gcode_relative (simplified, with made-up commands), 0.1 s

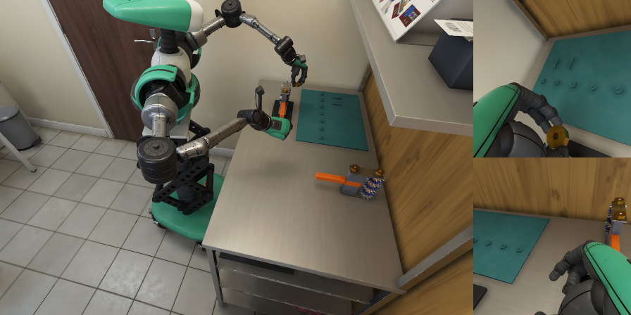R 457 -192 195, 16 63 -76, 97 -25 -1, 27, tips 15 17 124, 15 76 126, 6 43 74, -10 40 66, -21 39 59. L 594 134 210, 0 -2 -100, -86 -51 0, 22, tips 16 -27 125, 23 -65 126, 6 -64 126, -10 -43 56, -22 -42 51. Base. Camera 261 -956 815, 2 70 -71, 100 -4 -1

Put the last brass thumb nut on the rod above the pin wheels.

T2 G91 G1 X-4.1 Y16.3 Z9.8 A0.1 B0.0 C4.0 S7.4
